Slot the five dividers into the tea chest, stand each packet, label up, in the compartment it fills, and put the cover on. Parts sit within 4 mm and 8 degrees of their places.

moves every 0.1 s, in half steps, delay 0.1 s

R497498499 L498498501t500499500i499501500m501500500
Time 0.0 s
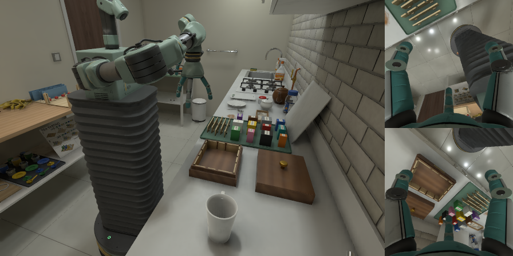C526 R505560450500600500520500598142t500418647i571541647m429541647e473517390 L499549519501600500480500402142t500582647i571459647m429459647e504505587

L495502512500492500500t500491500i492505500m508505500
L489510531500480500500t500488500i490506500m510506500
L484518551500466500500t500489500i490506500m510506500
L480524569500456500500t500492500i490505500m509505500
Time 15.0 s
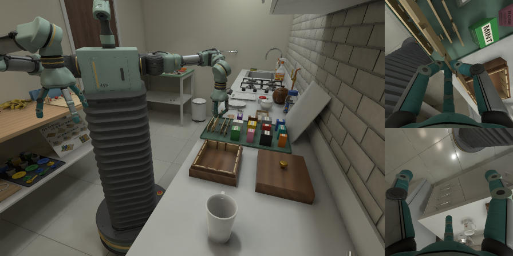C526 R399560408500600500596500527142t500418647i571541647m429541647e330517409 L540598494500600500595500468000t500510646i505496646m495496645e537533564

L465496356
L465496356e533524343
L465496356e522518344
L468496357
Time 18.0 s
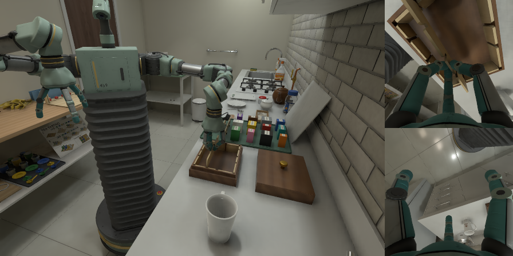C526 R399560408500600500596500527142t500418647i571541647m429541647e330517409 L527608431501600501595499468000t500510646i505496646m495496645e541544500

L496512502
L498512501
L498512501
L498512501
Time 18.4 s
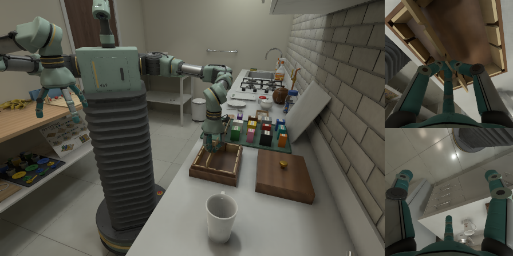C526 R399560408500600500596500527142t500418647i571541647m429541647e330517409 L527611431501600501595499468000t500510646i505496646m495496645e541546500

L496514502
L496514502
L496514502
L496512502
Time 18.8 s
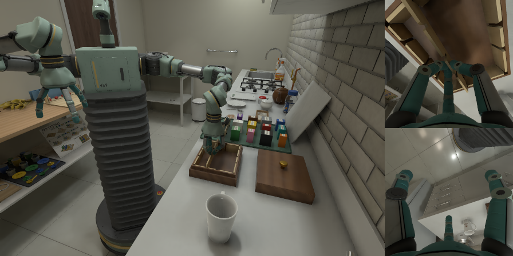C526 R399560408500600500596500527142t500418647i571541647m429541647e330517409 L527613431501600501595499468000t500510646i505496646m495496645e541547500

L496512502
L496512502
L497512504
L499512503
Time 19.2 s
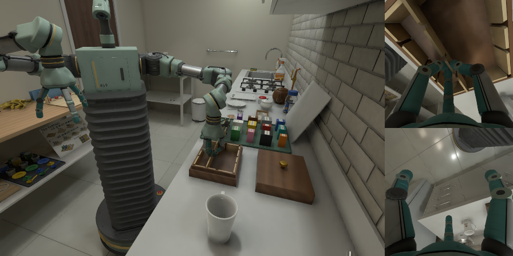C526 R399560408500600500596500527142t500418647i571541647m429541647e330517409 L527616431501600501595499468000t500510646i505496646m495496645e540548500

L498512501
L498510501
hold
L496502502
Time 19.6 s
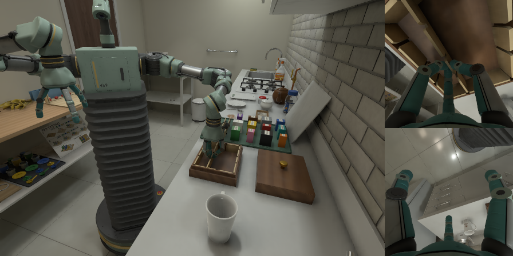C526 R399560408500600500596500527142t500418647i571541647m429541647e330517409 L527618431501600501595499468000t500510646i505496646m495496645e540549500

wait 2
Lt500484491i481512486m518511487
Lt500497499i496502498m503502498
Lt500501500i501499500m499499500
Lt500502500i502499500m498499500
Lt500503499i503499499m497499499
hold
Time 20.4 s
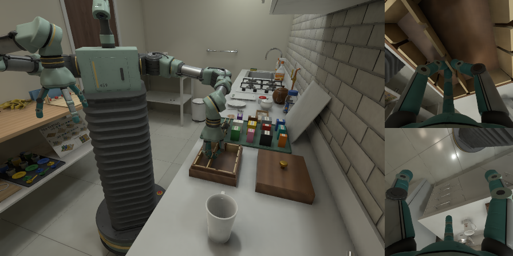C526 R399560408500600500596500527142t500418647i571541647m429541647e330517409 L527618431501600501595499468006t500514647i507494646m492494646e540550500

Lt500502500
Lt500501500
Lt500499501i503499501m498499501
Lt500499500i503499501m497499501
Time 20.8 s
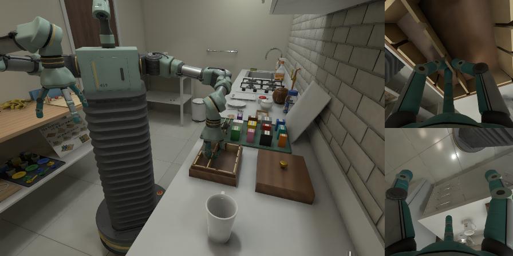C526 R399560408500600500596500527142t500418647i571541647m429541647e330517409 L527619431501600501595499468009t500515646i509494645m491493645e540550500

Li503499501
Li503499501
Lt500501500m498500501
hold
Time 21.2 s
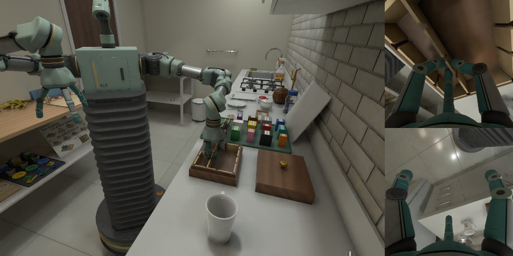C526 R399560408500600500596500527142t500418647i571541647m429541647e330517409 L527619431501600501595499468012t500514646i512492647m488493646e540550500

hold
L499486503
L500470504
L504448516
L509426534
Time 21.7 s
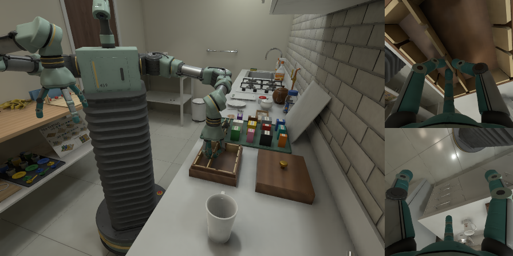C526 R399560408500600500596500527142t500418647i571541647m429541647e330517409 L527617431501600501595499468014t500515646i513492647m487493647e540549500

L517420563
L527430590
L535452615
L541474630501500502500
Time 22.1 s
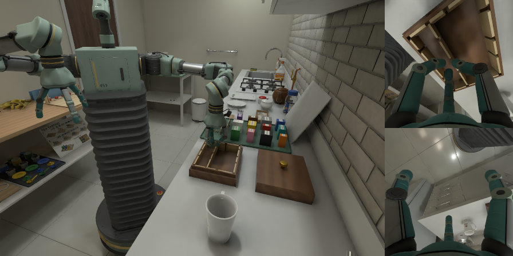C526 R399560408500600500596500527142t500418647i571541647m429541647e330517409 L530606441502600500595498468014t500515646i513492647m487493647e543544508

L545488637
L545496639
L545496639
L545498641
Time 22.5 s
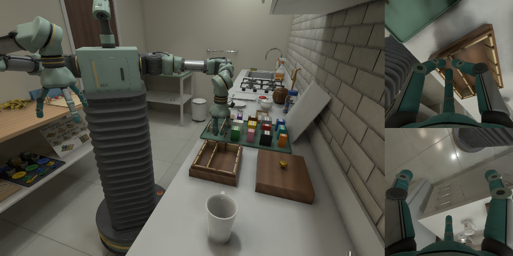C526 R399560408500600500596500527142t500418647i571541647m429541647e330517409 L538604461501600501595499468014t500515646i513492647m487493647e545540528

L545496641498500501500
L545496641
L545496641e462476626
L546498640e455474616
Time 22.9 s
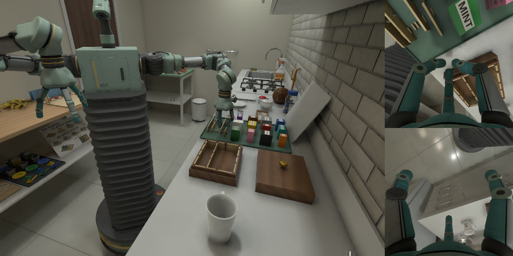C526 R399560408500600500596500527142t500418647i571541647m429541647e330517409 L546604486500600500595499468014t500515646i513492647m487493647e540534556

L545498637e451478609
L544498635e451478596
L541496625
L537496614
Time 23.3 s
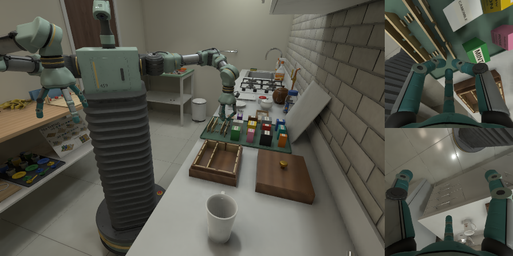C526 R399560408500600500596500527142t500418647i571541647m429541647e330517409 L553604504500600500595500468014t500515646i513492647m487493647e534531569

L530500597
L525506582500500500500
L518516565
L514528549
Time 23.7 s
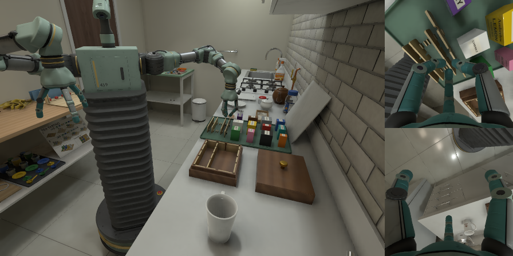C526 R399560408500600500596500527142t500418647i571541647m429541647e330517409 L558605520500600500595500468014t500515646i513492647m487493647e526528581

L509534534
L504530521
L501522511
L500512504
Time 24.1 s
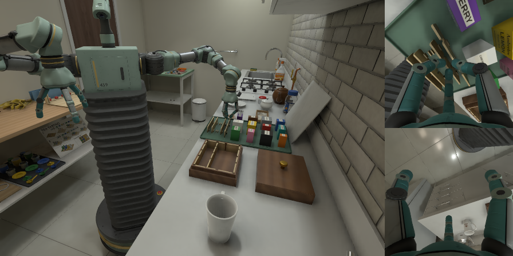C526 R399560408500600500596500527142t500418647i571541647m429541647e330517409 L560610524500600500595500468014t500515646i513492647m487493647e526529582

L498508501
L498504501
hold
L496500502
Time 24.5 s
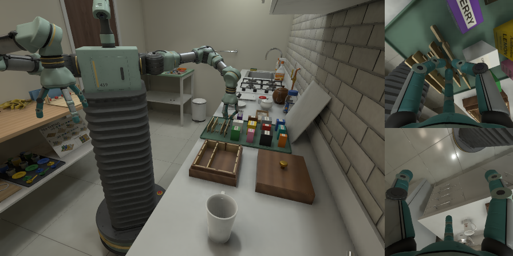C526 R399560408500600500596500527142t500418647i571541647m429541647e330517409 L560612525500600500595500468014t500515646i513492647m487493647e526529582

hold
hold
hold
L500514500e507516492
L502530499
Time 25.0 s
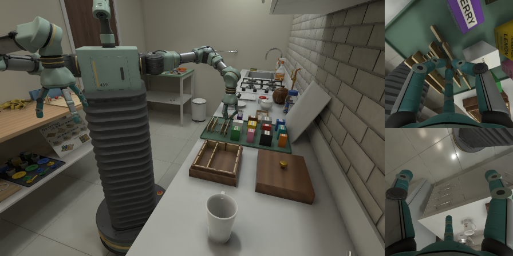C526 R399560408500600500596500527142t500418647i571541647m429541647e330517409 L560612525500600500595500468014t500515646i513492647m487493647e526529582

L502540499
L500538500
L498524501
hold
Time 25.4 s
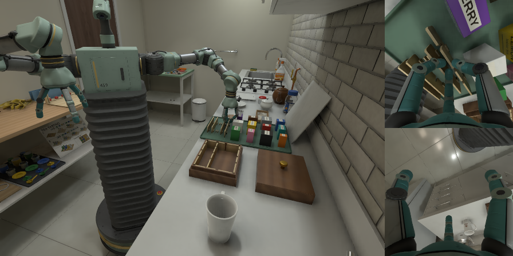C526 R399560408500600500596500527142t500418647i571541647m429541647e330517409 L560618524500600500595500468014t500515646i513492647m487493647e527532581

L496502502
hold
hold
hold
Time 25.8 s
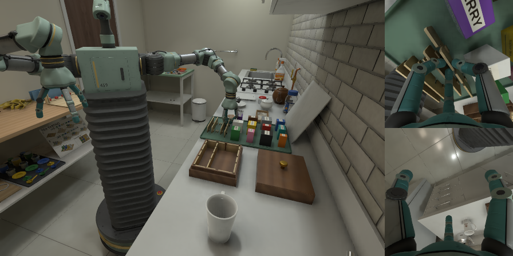C526 R399560408500600500596500527142t500418647i571541647m429541647e330517409 L560619524500600500595500468014t500515646i513492647m487493647e527532580

Lt500496500i495503500m504502500
hold
Lt500495500m505503500
Lt500501500m505503500
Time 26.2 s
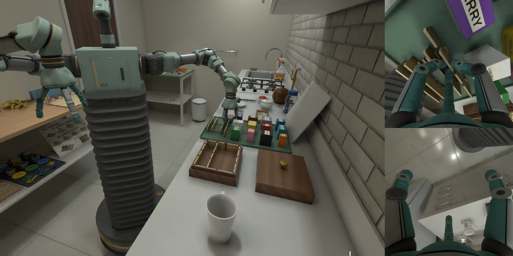C526 R399560408500600500596500527142t500418647i571541647m429541647e330517409 L560619524500600500595500468008t500513647i510494647m490494647e527532580

Lt500501500i500501500m505503500
Li500501499m506504499
Lt500489495i488508492m512507492
Lt500479488i476514482m522513481
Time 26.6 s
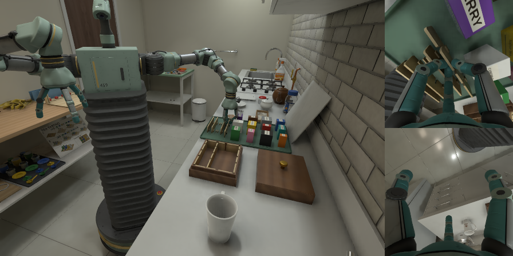C526 R399560408500600500596500527142t500418647i571541647m429541647e330517409 L560619524500600500595500468005t500514647i509495647m494496648e527532580

Lt500472483i469518473m529518472
Lm528517473
hold
Li472517475m527517474
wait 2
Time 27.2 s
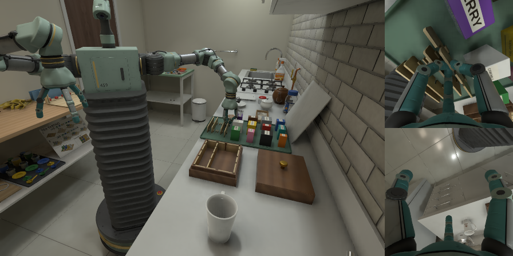C526 R399560408500600500596500527142t500418647i571541647m429541647e330517409 L560619524500600500595500468000t500511646i506496645m496496646e527532580

L498480501
L497460499
L496428493
L493404483
L488396459e506480490
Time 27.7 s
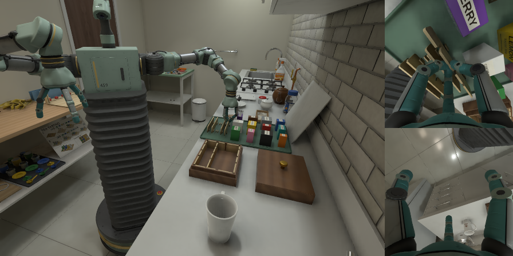C526 R399560408500600500596500527142t500418647i571541647m429541647e330517409 L560615524500600500595500468000t500511646i506496645m496496646e527531581

L481406433e522490468
L476432402e540502443
L471458380e553514420
L468478366
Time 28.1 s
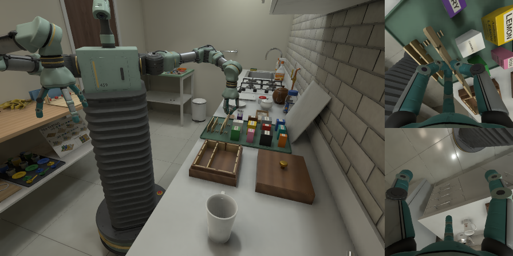C526 R399560408500600500596500527142t500418647i571541647m429541647e330517409 L558600516500600500595500468000t500511646i506496645m496496646e528528578

L464490358
L463494357
L461496356
L463496357
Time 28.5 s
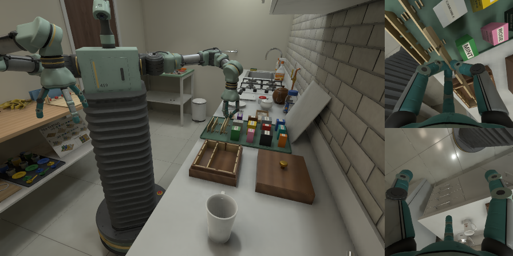C526 R399560408500600500596500527142t500418647i571541647m429541647e330517409 L554598494500600500595500468000t500511646i506496645m496496646e537532563

L463496357
L463496357
L463496357
L464496363e512526358
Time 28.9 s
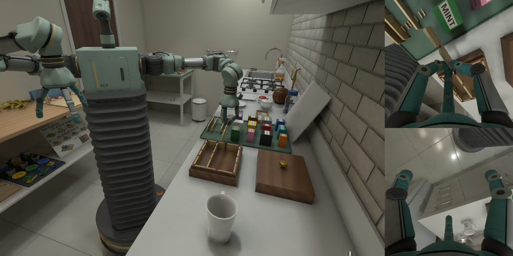C526 R399560408500600500596500527142t500418647i571541647m429541647e330517409 L548598469500600500595500468000t500511646i506496645m496496646e544539537

L467498373e503520363
L471510389e497514382
L475522405e492520394
L478534423
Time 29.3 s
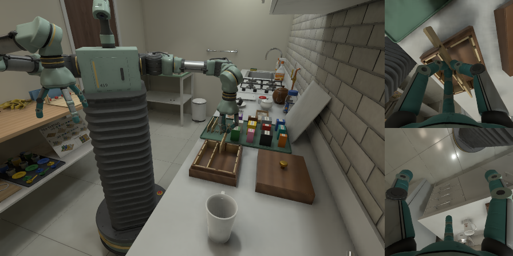C526 R399560408500600500596500527142t500418647i571541647m429541647e330517409 L543598451500600500595500468000t500511646i506496645m496496646e545541522

L482536440
L487528457
L491516471
L494506485t500479486
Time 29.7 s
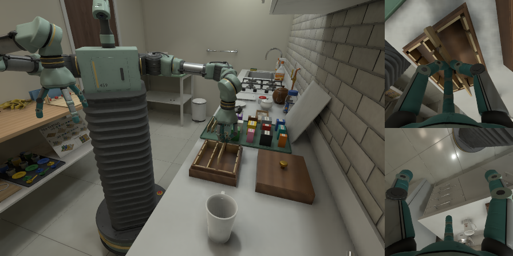C526 R399560408500600500596500527142t500418647i571541647m429541647e330517409 L541604439500600500595500468000t500507645i505498644m496498645e543544509

L495500494500500500500
Lt500501502i500499502m501500502
Lt500499502i498500502
hold
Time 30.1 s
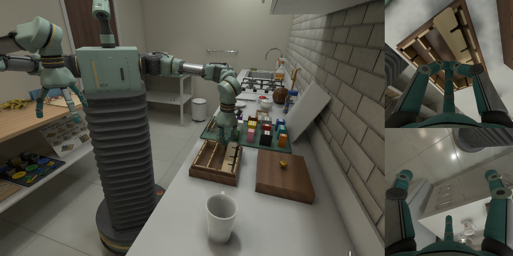C526 R399560408500600500596500527142t500418647i571541647m429541647e330517409 L540605437500600500595500468000t500508645i506498645m495498645e543545508

Lt500495500
L500502491504500498500t500492496i490505494m511506493
L505510475512500496500t500495497i493504496m508504496
L513524455521500493500t500495497i493504496m507504496
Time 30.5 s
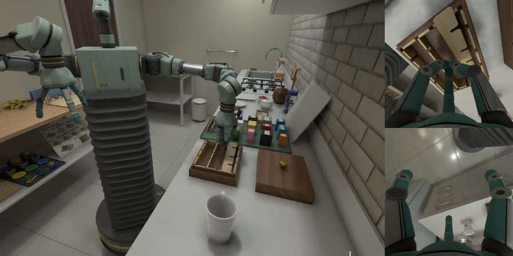C526 R399560408500600500596500527142t500418647i571541647m429541647e330517409 L540605437500600500595500468000t500508648i507496648m494496648e543545508

L517534437528500490500
L518542439528502490500
L513546452524502490500
L509542475516502492500i494503497m506504496
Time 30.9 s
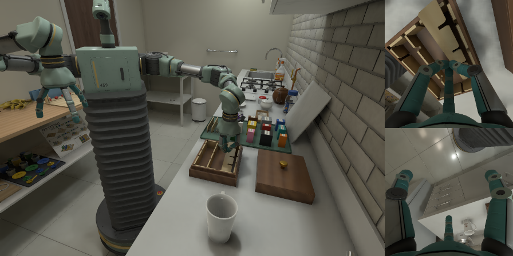C526 R399560408500600500596500527142t500418647i571541647m429541647e330517409 L543610429504599513595501468000t500508647i506497647m494497648e538546493

L505536493509500495500
L502524504
hold
hold
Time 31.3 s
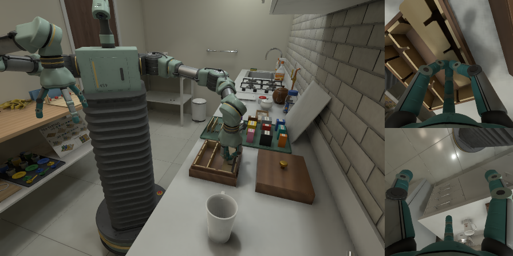C526 R399560408500600500596500527142t500418647i571541647m429541647e330517409 L545617426507598520595500468000t500508647i506497647m494497648e534548485

hold
Li495503497
hold
L496498502m505504497
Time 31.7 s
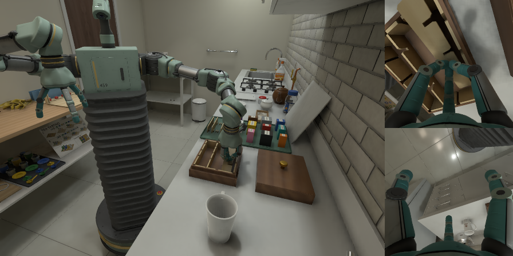C526 R399560408500600500596500527142t500418647i571541647m429541647e330517409 L545618426507598520595500468000t500508647i506497647m494497648e534549485

hold
L499500503
L498502501t500495498
hold
L496502502501500497500
L497500504t500489494i487508491m513508491
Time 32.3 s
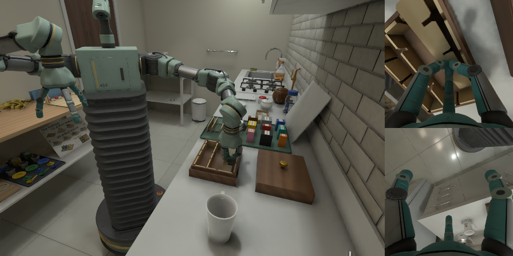C526 R399560408500600500596500527142t500418647i571541647m429541647e330517409 L545618426507598520595500468000t500508647i507497647m494497647e534549484

Lt500480487i476514480m524514480
Lt500473481i468518470m532519470
L496498505
L493498504
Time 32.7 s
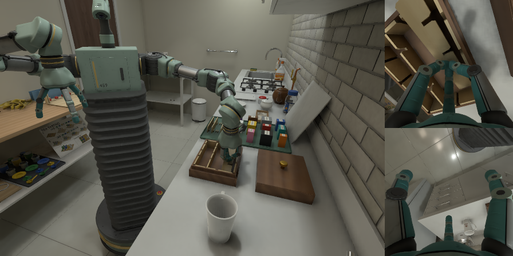C526 R399560408500600500596500527142t500418647i571541647m429541647e330517409 L545618426508598520595499468000t500507646i505498646m495498646e534549484

L489498506i469518472
L487498505i468518472m532518471
L483498507
L483498507
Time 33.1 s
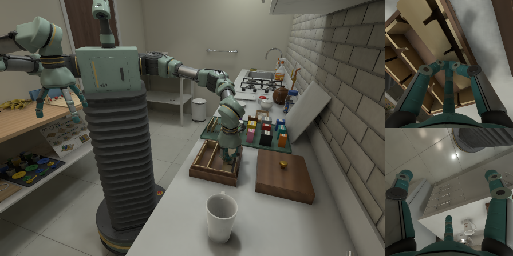C526 R399560408500600500596500527142t500418647i571541647m429541647e330517409 L544618427508598520595499468000t500507646i505498646m495498646e534549485

L482498509
L484498508
L484498508
L488498506
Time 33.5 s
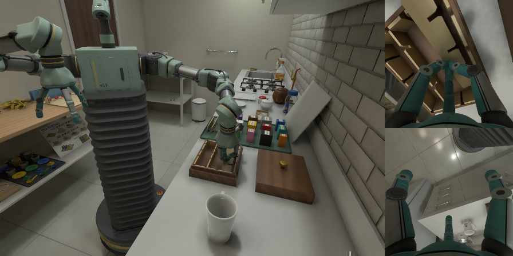C526 R399560408500600500596500527142t500418647i571541647m429541647e330517409 L542618427508598520595499468000t500507646i505498646m495498646e535549486

hold
L493498504
hold
hold
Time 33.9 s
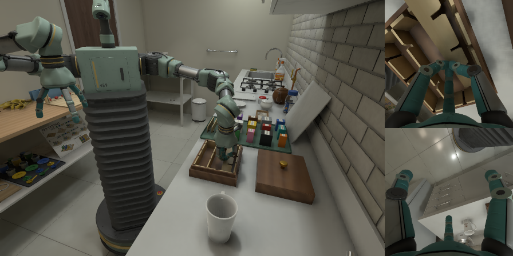C526 R399560408500600500596500527142t500418647i571541647m429541647e330517409 L540618428508598520595499468000t500507646i505498646m495498646e535549486

hold
L497486499
L495474496t500482487i475513479m525514479
L495462494499500503500t500505497i499500494m501500494
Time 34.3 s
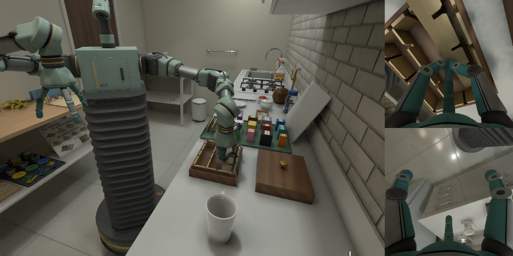C526 R399560408500600500596500527142t500418647i571541647m429541647e330517409 L540617428508598521595499468000t500507646i505498646m495498646e535549486

L495456494t500526500i523486500m477486500
L495460494t500530501i529482501m471482501
L495468496t500527502
L496478497
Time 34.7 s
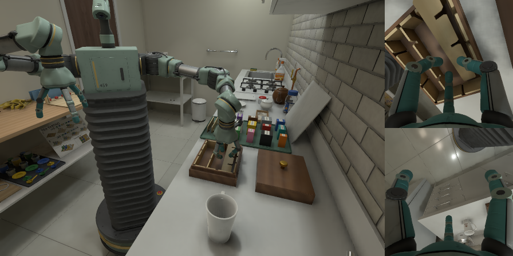C526 R399560408500600500596500527142t500418647i571541647m429541647e330517409 L540612427506598520595500468043t500531646i525486646m476486647e535546486

hold
hold
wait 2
L505494518501500502500
L512490536502500504500
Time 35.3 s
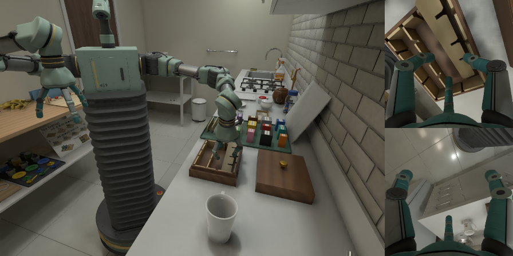C526 R399560408500600500596500527142t500418647i571541647m429541647e330517409 L540610426506598520595500468063t500540646i534480647m466480647e535545485

L525486561501500506500
L533484580503498510500
L538482591503498510500
L539482592504498512500
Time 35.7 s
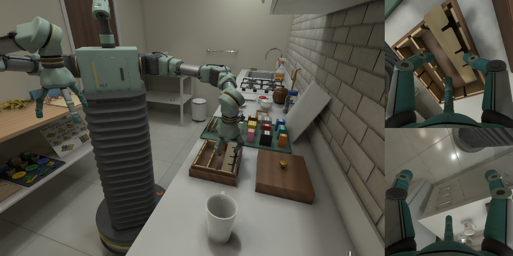C526 R399560408500600500596500527142t500418647i571541647m429541647e330517409 L543609433504598521595503468063t500540646i534480647m466480647e538544492

L534490582503498510500
L526502568504498507500
L516514544
L508520523
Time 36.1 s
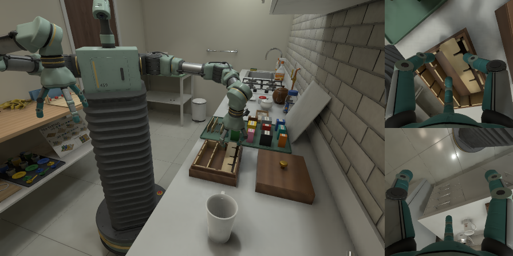C526 R399560408500600500596500527142t500418647i571541647m429541647e330517409 L549608446498597523595509469063t500540646i535480647m466480647e542542503

L500516509
hold
hold
L496498502
